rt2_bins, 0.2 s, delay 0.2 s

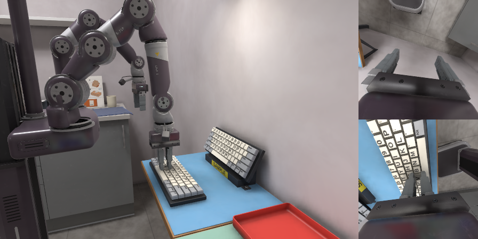R 333 -278 43, 0 0 -100, -99 13 0, 17. L 382 178 177, 0 0 -100, 0 100 0, 94. Base. Camera 67 -954 369, 42 88 -22, 90 -44 -2

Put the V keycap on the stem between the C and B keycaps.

0 128 128 128 128 128 128 169 128 128 128 128 128 128 0 128 128 128
